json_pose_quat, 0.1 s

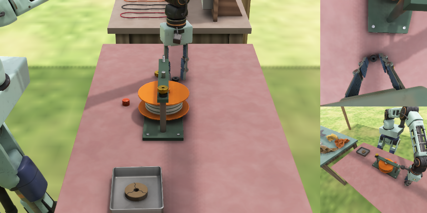R 492 486 24, 0 2 -100, -93 -36 0, 41. Base. Camera 570 -1074 805, -7 86 -50, 100 8 -1
{"arm": {"position": [0.492, 0.486, 0.024], "rotation": [0.005, -0.823, 0.567, 0.006], "gripper": 0.041}, "base": [0.000, 0.000, 0.000]}

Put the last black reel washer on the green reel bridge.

{"arm": {"gripper": 0.006}}
